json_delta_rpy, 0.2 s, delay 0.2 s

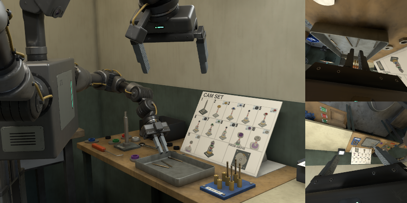R 445 -428 454, 21 53 -82, -93 37 0, 110. L 455 268 59, 30 -61 -73, 90 44 0, 15. Base. Camera 384 -1127 502, 2 99 -17, 100 -3 -3

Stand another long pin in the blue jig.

{"left": {"position": {"x": 0.3, "y": -0.2, "z": -9.4}}}
